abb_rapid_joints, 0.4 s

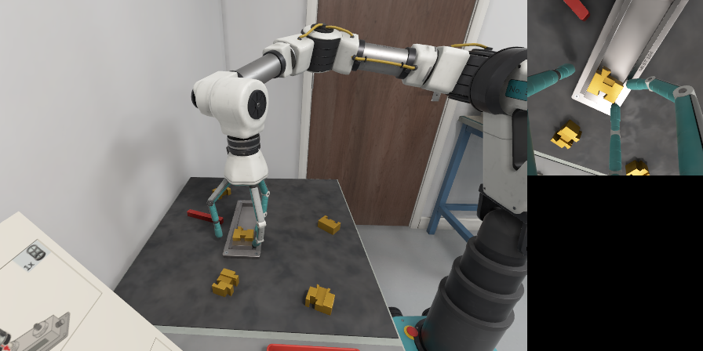R joints 107 15 -111 73 -73 78 58, 599 17 27, -2 -2 -100, -100 9 2, 68, tips 0 -71 199, 22 13 200, -21 13 199. Torso joints 286. Base. Camera 565 473 408, 1 -89 -46, -100 0 -2
MoveAbsJ [107.3,15.4,-111.2,72.8,-73.3,78.3,58.2], vmax, fine, tool0;
g_MoveTo 67.8;
Set_thumb [0.0,-70.6,199.3];
Set_index [21.9,12.8,199.8];
Set_middle [-21.5,12.8,199.1];
Set_torso [286.3];
Set_base [0.0,0.0,0.0];

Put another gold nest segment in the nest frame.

MoveAbsJ [109.1,15.6,-110.2,73.5,-72.3,80.1,58.7], vmax, fine, tool0;
g_MoveTo 66.3;
Set_thumb [0.0,-69.6,199.3];
Set_index [21.2,12.1,199.8];
Set_middle [-21.3,12.5,199.2];
Set_base [0.1,0.0,0.0];
